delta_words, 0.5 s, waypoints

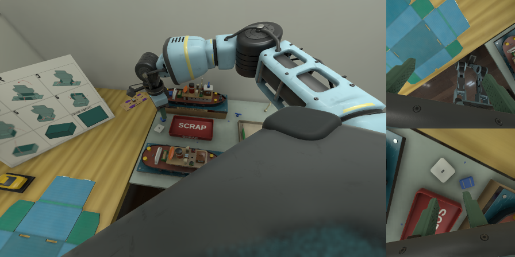R -140 428 392, 0 100 -1, -50 1 87, 40. L -407 115 15, 0 100 0, 84 0 54, 110. Base. Head -32 54. Camera 518, 0 81 58, 100 0 0

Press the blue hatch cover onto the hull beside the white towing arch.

R left 16 down 50 away 33 ccw 6 L down 1 tipaway 0 B500500500
